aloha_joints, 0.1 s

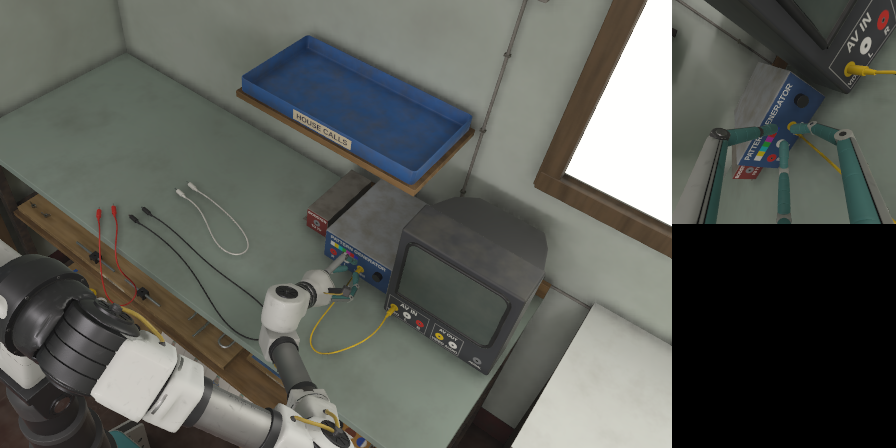R joints 33 55 -74 106 -24 -50 -83, 662 -256 77, 89 -2 -45, -45 1 -89, 21, tips 0 -17 200, 15 9 199, -14 8 199. Torso joints 396. Base. Camera -183 -690 1283, 58 34 -74, 57 -81 8
[0.573, 0.963, -1.287, 1.848, -0.414, -0.880, -1.454, 0.12, 0.000, -0.017, 0.200, 0.015, 0.009, 0.199, -0.014, 0.008, 0.199, 0.396, 0.000, 0.000, 0.000]

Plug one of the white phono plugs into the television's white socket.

[0.580, 0.991, -1.295, 1.913, -0.441, -0.819, -1.484, 0.12, 0.000, -0.017, 0.200, 0.015, 0.009, 0.199, -0.015, 0.008, 0.199, 0.396, 0.000, 0.000, 0.000]
